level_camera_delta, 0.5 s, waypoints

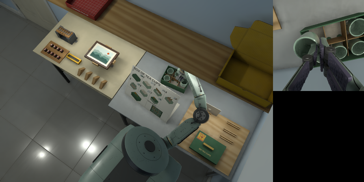R 234 1600 758, 0 100 -1, -73 1 68, 4. Base. Camera 1763, -6 92 39, 100 7 0

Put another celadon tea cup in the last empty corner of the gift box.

R494503514501500500496 B500500500
